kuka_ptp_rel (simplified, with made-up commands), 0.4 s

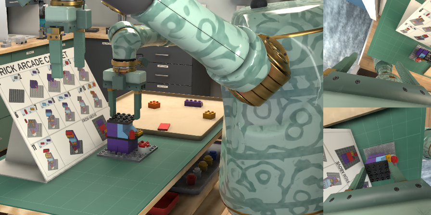R joints 96 44 -87 116 -128 112 136, 439 -172 107, 0 0 -100, -98 18 0, 63. L joints 142 44 -110 104 160 -116 94, 446 217 306, 0 0 -100, 0 -100 0, 110. Torso joints 290. Base. Camera 51 1220 499, 19 -95 -25, -98 -20 1

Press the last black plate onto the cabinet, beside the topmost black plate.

R: PTP_REL {A1 -1.56, A2 0.11, A3 -0.50, A4 -0.09, A5 -0.97, A6 -1.34, A7 0.47}
R: GRIP(52.8)
L: PTP_REL {A1 -0.10, A2 -0.13, A3 0.00, A4 -0.23, A5 0.00, A6 -0.03, A7 -0.09}
